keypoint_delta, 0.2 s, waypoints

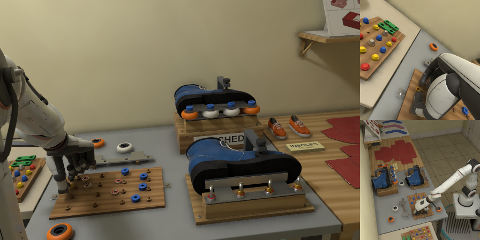R -347 497 745, 0 100 0, -2 0 100, 10, tips 24 44 154, 25 90 156, 9 62 105, -14 58 93, -30 55 85. Base. Camera 516, -2 38 93, 100 5 0

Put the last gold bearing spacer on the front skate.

R500505499499500497499500506t500500500i499500500m500500500r500500499l500500500
